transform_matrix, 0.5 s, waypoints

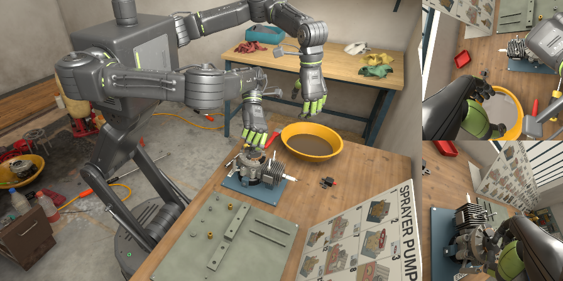R 425 15 941, -17 -29 -94, 69 -72 10, 7, tips 18 30 107, 18 61 108, 7 45 67, -10 42 59, -21 40 53. L 524 176 1038, -26 39 -89, -59 66 46, 59, tips 14 -10 124, 21 -84 125, 4 -84 125, -13 -83 121, -28 -85 109. Base. Camera 627 -635 1476, -37 71 -60, 89 45 -2
right matrix: 0.701 0.692 -0.170 0.425 0.635 -0.715 -0.291 0.015 -0.323 0.096 -0.941 0.941; gripper: 0.007; thumb: 0.018 0.030 0.107; index: 0.018 0.061 0.108; middle: 0.007 0.045 0.067; ring: -0.010 0.042 0.059; little: -0.021 0.040 0.053
left matrix: -0.765 -0.591 -0.256 0.524 -0.642 0.663 0.386 0.176 -0.058 0.459 -0.886 1.038; gripper: 0.059; thumb: 0.014 -0.010 0.124; index: 0.021 -0.084 0.125; middle: 0.004 -0.084 0.125; ring: -0.013 -0.083 0.121; little: -0.028 -0.085 0.109
base: 0.000 0.000 0.000

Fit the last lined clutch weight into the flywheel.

right matrix: 0.701 0.692 -0.171 0.425 0.635 -0.715 -0.291 0.015 -0.324 0.096 -0.941 0.941; gripper: 0.015; thumb: 0.018 0.026 0.108; index: 0.017 0.067 0.109; ring: -0.010 0.042 0.058; little: -0.021 0.041 0.053
left matrix: -0.765 -0.591 -0.256 0.524 -0.642 0.663 0.386 0.176 -0.059 0.460 -0.886 1.038; gripper: 0.058; thumb: 0.015 -0.010 0.124; index: 0.020 -0.083 0.125; ring: -0.013 -0.084 0.121
